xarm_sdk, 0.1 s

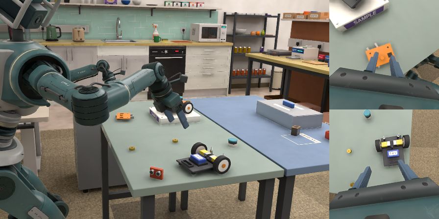R 459 -394 176, 51 1 -86, 2 -100 0, 76. L 543 238 89, 27 -44 -86, -85 -52 -1, 32. Base. Camera -204 -1328 535, 53 81 -27, 84 -54 3
right.set_servo_cartesian([458.8, -394.1, 175.9, 179.7, -30.6, 1.4])
right.set_gripper_position(587)
left.set_servo_cartesian([543.1, 238.3, 88.9, -179.6, -30.9, -58.8])
left.set_gripper_position(250)
base.move(0.0, 0.0, 0.0)

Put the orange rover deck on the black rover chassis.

right.set_servo_cartesian([458.9, -394.0, 176.0, 179.7, -30.6, 1.4])
left.set_servo_cartesian([542.4, 241.3, 71.2, -180.0, -31.3, -58.6])
base.move(-0.1, 0.1, 0.0)
